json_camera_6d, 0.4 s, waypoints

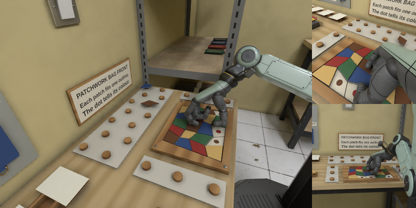R 172 79 575, 0 100 6, -97 -2 26, 28, tips 22 24 129, 22 89 131, 8 52 88, -13 49 78. Base. Camera 384, -4 -85 -53
{"arm": {"position": [0.172, 0.079, 0.575], "rotation": [-0.261, 0.061, -0.963, -0.965, -0.017, 0.260], "gripper": 0.028, "thumb": [0.022, 0.024, 0.129], "index": [0.022, 0.089, 0.131], "middle": [0.008, 0.052, 0.088], "ring": [-0.013, 0.049, 0.078]}, "base": [0.000, 0.000, 0.000]}

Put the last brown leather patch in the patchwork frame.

{"arm": {"position": [0.169, 0.067, 0.569], "rotation": [-0.244, 0.069, -0.967, -0.970, -0.016, 0.243], "gripper": 0.026, "thumb": [0.022, 0.026, 0.128], "index": [0.022, 0.088, 0.130], "middle": [0.008, 0.052, 0.090], "ring": [-0.013, 0.048, 0.079]}, "base": [0.000, 0.000, 0.000]}
